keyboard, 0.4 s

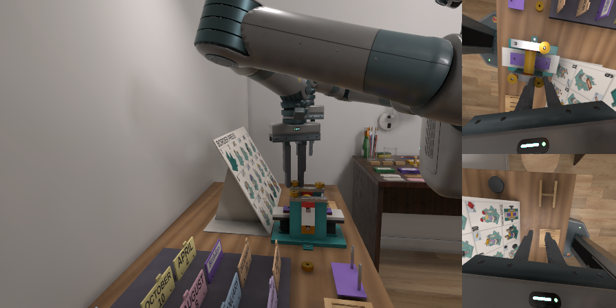R 260 187 1048, 0 100 -1, 95 0 -31, 32. L 169 227 793, 0 100 0, -100 0 -8, 25. Camera 363, -1 17 98, 100 3 0

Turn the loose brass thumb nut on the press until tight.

L> d1 f1 q41 z15
